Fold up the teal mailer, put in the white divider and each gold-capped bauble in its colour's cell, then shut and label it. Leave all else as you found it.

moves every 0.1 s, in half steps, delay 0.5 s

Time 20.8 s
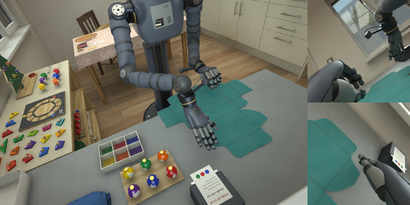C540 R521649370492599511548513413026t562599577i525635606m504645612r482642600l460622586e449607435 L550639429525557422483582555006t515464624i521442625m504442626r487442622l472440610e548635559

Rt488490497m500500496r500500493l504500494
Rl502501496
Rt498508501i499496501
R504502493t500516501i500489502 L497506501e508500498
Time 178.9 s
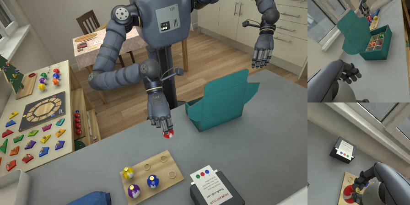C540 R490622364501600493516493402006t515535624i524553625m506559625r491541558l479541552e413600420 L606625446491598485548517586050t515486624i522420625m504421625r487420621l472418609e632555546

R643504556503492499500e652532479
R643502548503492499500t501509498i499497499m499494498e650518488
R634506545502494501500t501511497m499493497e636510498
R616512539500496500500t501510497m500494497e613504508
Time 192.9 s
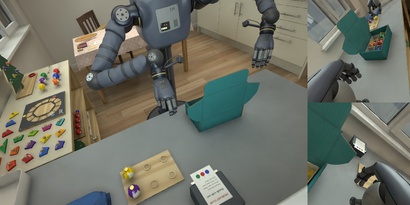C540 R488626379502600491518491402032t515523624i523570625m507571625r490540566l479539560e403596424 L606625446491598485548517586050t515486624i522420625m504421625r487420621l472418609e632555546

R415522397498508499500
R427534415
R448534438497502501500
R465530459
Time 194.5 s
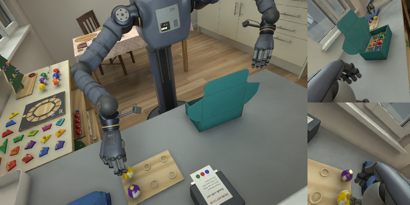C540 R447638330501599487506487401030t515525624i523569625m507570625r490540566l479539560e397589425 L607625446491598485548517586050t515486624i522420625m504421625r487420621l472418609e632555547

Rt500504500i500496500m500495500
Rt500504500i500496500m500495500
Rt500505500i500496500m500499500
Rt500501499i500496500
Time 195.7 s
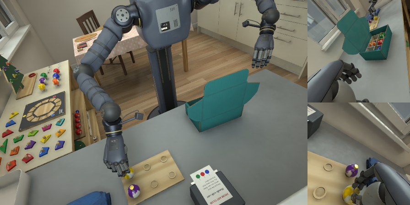C540 R447645331501599487506487401010t515531624i524554626m507559626r490540566l479539560e397592426 L607625446491598485548517586050t515486624i522420625m504421625r487420621l472418609e632555547

R535412541498496499500r500500497l501501498
R563438574497492501500r500500497l500500498
R585470599496490499500t500508498r500500497l500500498
R596490611494488498500t500509497m500494497l500500498
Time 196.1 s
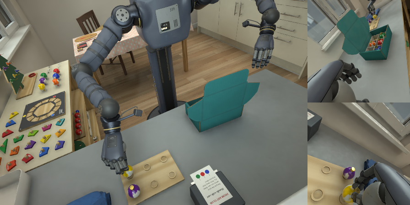C540 R447636331501599487506487401007t516535624i524555625m506559625r490540563l479539557e396589426 L606625446491599485548517586050t515486624i522420625m504421625r487420621l472418609e632555547

R602502617494488498500t501511496i499496498r500501497l500501498
R604504618494488498500i499495498m500493497l500501498
R605504616496488499500
R605502612497488498500t500511497i499496499r499501499l500501499e557552483
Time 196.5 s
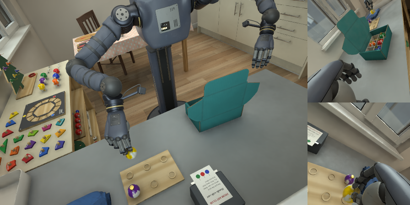C540 R459622344501599485510485402007t515534624i523555625m506559625r490540560l479540554e392585427 L606625446491598485548517586050t515486624i522420625m504421625r487420621l472418609e632555546

R614502596495488497500l500501499e581560477
R625502579494490498500e609566470
R634504559496490499500t500509497m500494497r500502499e632560469
R637504540496490499500t500508498i500497499m500495498e636546474
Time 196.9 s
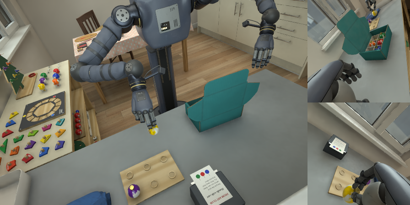C540 R480622369504598480518480404007t515535624i523554625m506558625r491541557l479541552e397593427 L606625446491599485548517586050t515486624i522420625m504421625r487420621l472418609e632555546

R631508531496492499500t500509497m499494497e628534482
R613516526497494501500t500507498i500498499m499495498e608524493
R571530516498494499500i499498499e562518505
R530540508t500508498e517516511
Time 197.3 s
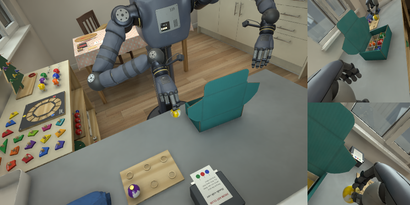C540 R506623386507597476525475406007t515535624i523554625m507559625r490542556l478542551e419606421 L606625446491599485548517586050t515486624i522420625m504421625r487420621l472418609e632555547

R505530503t500509497i499497499m500494497
Rt500507498i499498499m500495498
hold
hold
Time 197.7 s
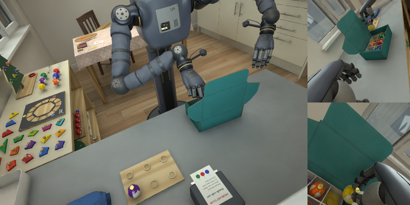C540 R530626392508596474530473408007t515534624i524554625m506559625r490543556l478542551e441611420 L607625446491598485548517586050t515486624i522420625m504421625r487420621l472418609e632555547

R501524491
R502550487498502499500
R502564487
R501560491
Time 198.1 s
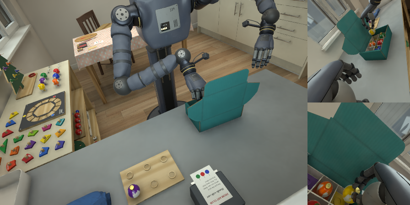C540 R531630392509596474530473409007t515534624i523555625m506559625r490543556l478542551e441613421 L606625446491598485548517586050t515486624i522420625m504421625r487420621l472418609e632555547

R501548496e494506508
R501530498
R500514500
hold
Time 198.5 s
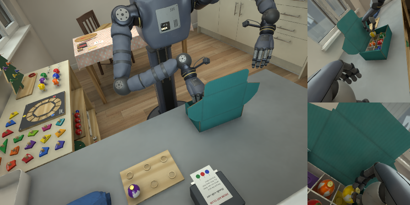C540 R531638390509596474529472409007t515534624i523555625m506559625r490543556l478542551e440615423 L606625446491598485548517586050t515486624i522420625m504421625r487420621l472418609e632555547

hold
hold
Rt499505498m500496498
Rt500502500i500499500m500499500
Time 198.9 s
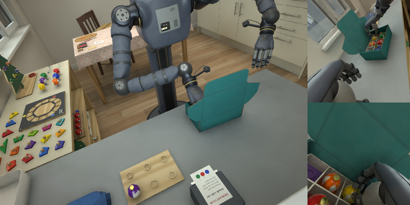C540 R531646389509596474529472409007t515534624i523555625m506559625r490543556l478542551e439616425 L607625446491598485548517586050t515486624i522420625m504421625r487420621l472418609e632555547

Rt500499500i500501500m500501500
Rt500498500i500503500m500502500
Rt500497500i500504500m500503500
Rt500496500i500505500m500504500
Rt500492500i500511500m500510500r500498504l500498504
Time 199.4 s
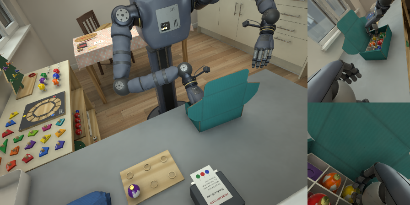C540 R531646389509596474529472409008t515534624i523555625m506559625r490543556l478542551e439616425 L607625446491598485548517586050t515486624i522420625m504421625r487420621l472418609e632555547

Ri500511501m500510500r500499504l500499503
Rt500495500m500509500r500498506l501498506
Rr500500504
Rr500500503l501499504
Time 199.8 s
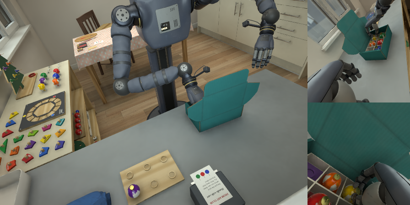C540 R531646389509596474529472409014t515531624i523558625m506561625r490543556l478542551e439616425 L607625446491598485548517586050t515486624i522420625m504421625r487420621l472418609e632555547

Rr500500502
R499496502i501500500m500498500r500500502
R494480508m500497500l500500501
R486456514r500499501
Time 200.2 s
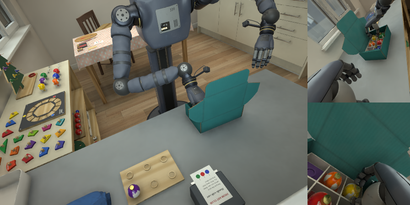C540 R531646389509596474529472409032t515524624i523570626m506572625r490541562l479539556e439616425 L607625446491598485548517586050t515486624i522420625m504421625r487420621l472418609e632555547

R466432518502500501500r500499501
R441420513502504501500
R402434494505508503500e426466489
R374460473508512503500e393454498
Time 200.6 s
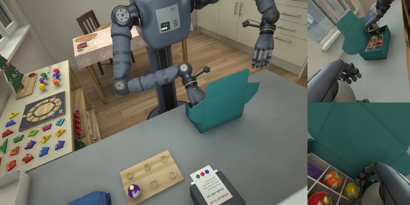C540 R531645390509596474529472409033t515523624i524570626m506572625r490541565l479539559e438616425 L607625446491598485548517586050t515486624i522420625m504421625r487420621l472418609e632555547

R361476452511516502500e376446508
R364486437511516502500e381440516
R385492413508514503500e405438513
R408498390506510502500
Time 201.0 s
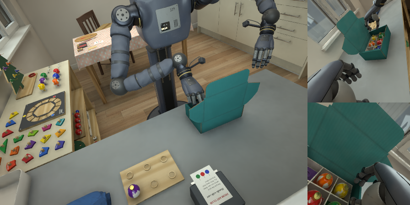C540 R522631392508596474528473408032t515523624i524570626m506571625r490540566l479539560e429612423 L607625446491598485548517586050t515486624i522420625m504421625r487420621l472418609e632555547

R422504373506508502500
R426508366504508501500
R430506364503508502500
R432508365503508502500
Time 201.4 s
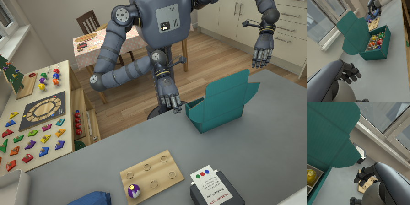C540 R493626382504598480518480404032t515523624i524570626m506571625r490540566l479539560e406599425 L606625446491598485548517586050t515486624i522420625m504421625r487420621l472418609e632555546

R434508366503508499500
R435512372503508499500
R438522384502506501500
R448534402501504503500
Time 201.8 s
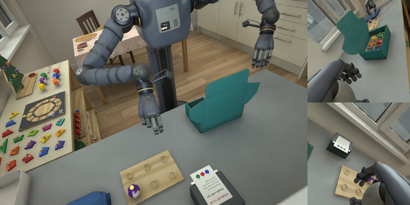C540 R476628355502599485513485402032t515523624i524570626m506571625r490540566l479539560e401592424 L607625446491598485548517586050t515486624i522420625m504421625r487420621l472418609e632555546

R462536428e533496476
R475528454
R488516478
hold
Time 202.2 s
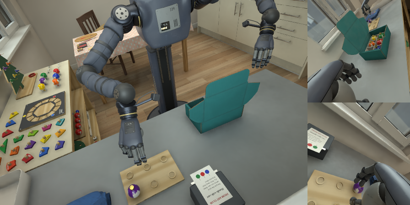C540 R462629327501599488507488401032t515523624i524570626m506571625r490540566l479539560e407591418 L606625446491598485548517586050t515486624i522420625m504421625r487420621l472418609e632555546

hold
hold
hold
hold
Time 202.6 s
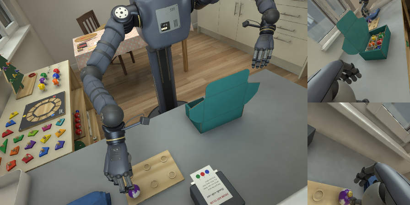C540 R454636313500599488506488401032t515523624i524570626m506571625r490540566l479539560e413590414 L607625446491599485548517586050t515486624i522420625m504421625r487420621l472418609e632555547

R500518500t500505500i500494500m500495500
R500534500
R500544500i500493500m500495500
R498538499t500504500i500493500m500495500
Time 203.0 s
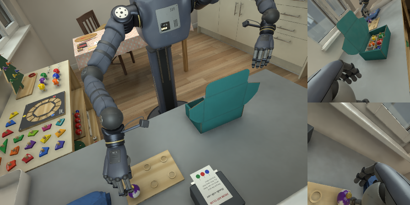C540 R454636313500599488506488401032t515523624i524570626m506571625r490540566l479539560e413590414 L607625446491598485548517586050t515486624i522420625m504421625r487420621l472418609e632555547

R499526502t500504500i500493500m500495500
Rt500504500i499493499m500495500
Rt500504500i499493499m500495500
Rt500504500i500494500m500495500
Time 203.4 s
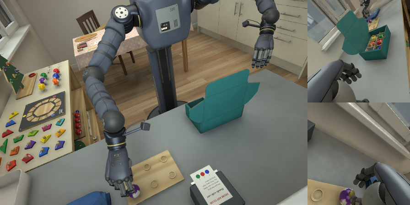C540 R454642313500599488506488401022t515528624i524564626m506566625r490540566l479539560e414592414 L607625446491598485548517586050t515486624i522420625m504421625r487420621l472418609e632555547

Rt501500500i500500499m500495500
Rt501504499i499498499m500498499
Rt501509497i499497498m500497497r500500499l500501498
Rm500497498r500500497
